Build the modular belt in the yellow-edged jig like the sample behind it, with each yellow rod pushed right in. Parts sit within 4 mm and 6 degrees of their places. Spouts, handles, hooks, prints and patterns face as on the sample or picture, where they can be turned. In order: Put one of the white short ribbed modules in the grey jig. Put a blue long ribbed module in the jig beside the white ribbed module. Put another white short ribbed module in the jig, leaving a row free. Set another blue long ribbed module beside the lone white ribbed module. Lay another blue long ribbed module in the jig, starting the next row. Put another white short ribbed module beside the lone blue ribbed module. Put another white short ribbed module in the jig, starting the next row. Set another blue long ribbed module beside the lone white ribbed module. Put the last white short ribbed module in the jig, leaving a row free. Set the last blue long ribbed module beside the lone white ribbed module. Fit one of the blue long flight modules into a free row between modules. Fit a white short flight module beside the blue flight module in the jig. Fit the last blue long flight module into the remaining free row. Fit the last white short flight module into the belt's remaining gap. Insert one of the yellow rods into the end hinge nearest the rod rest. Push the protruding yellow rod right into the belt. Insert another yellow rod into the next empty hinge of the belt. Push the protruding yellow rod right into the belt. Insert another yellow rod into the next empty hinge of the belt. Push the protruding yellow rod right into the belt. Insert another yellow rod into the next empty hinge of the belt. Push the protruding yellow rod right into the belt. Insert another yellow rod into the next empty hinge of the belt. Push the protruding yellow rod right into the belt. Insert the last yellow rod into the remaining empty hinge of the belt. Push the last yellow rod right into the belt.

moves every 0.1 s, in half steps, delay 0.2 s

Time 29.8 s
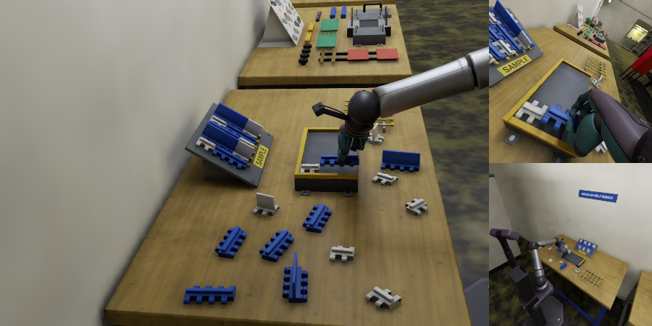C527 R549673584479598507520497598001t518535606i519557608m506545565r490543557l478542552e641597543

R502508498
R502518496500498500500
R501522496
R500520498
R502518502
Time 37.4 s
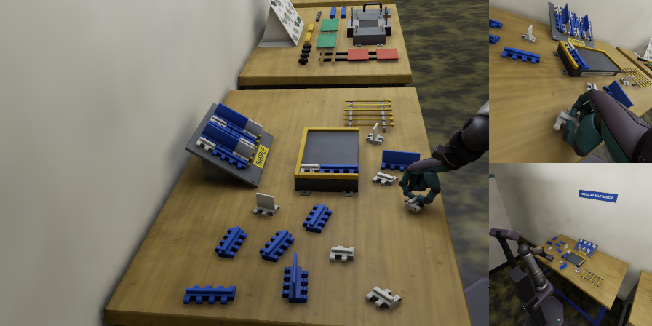C527 R589684548483598488442500581000t518536606i518558608m507544564r490541557l478541552e679578559

R439438567502526500500i501496498m500501499r500502499
R427448581502532500500
R418460592502536502500t500505499i501495498
R413472596502538502500
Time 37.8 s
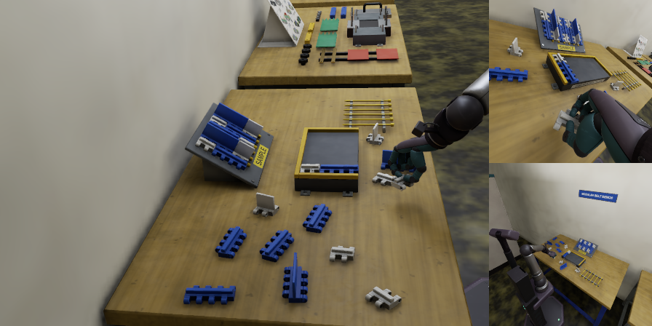C527 R579673558482598491454500589001t518536605i519558607m507545562r490543556l478542551e676577562

R411484597502538502500
R411494597502540500500
R411498597502540502500
R411500597502538502500
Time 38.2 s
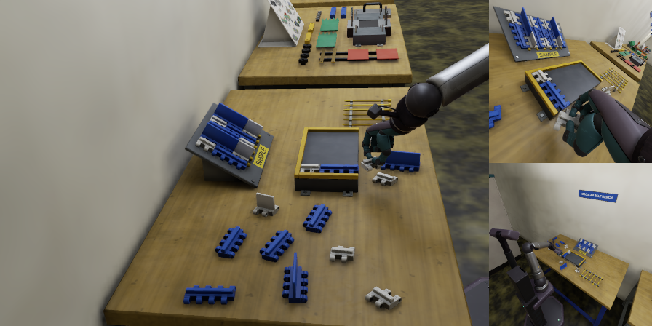C527 R563670575480598496476499597000t517536606i519558608m507545562r490543556l478542551e663582554

R411502597502538502500t501503498
R413504598502538500500
R416508592502538500500t500503498
R422510587502534502500t500505498
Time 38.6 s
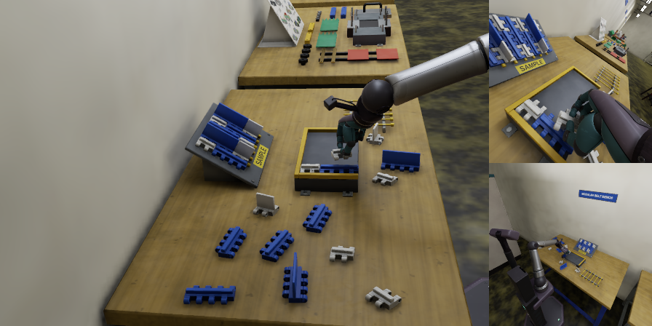C527 R547670592479598503500497600001t518536606i519558608m507545562r490543556l478542551e643592550

R439514569500526502500i501494497
R460514547500518502500t500507497
R481508524i501493496
R493504509t501504498i501495497
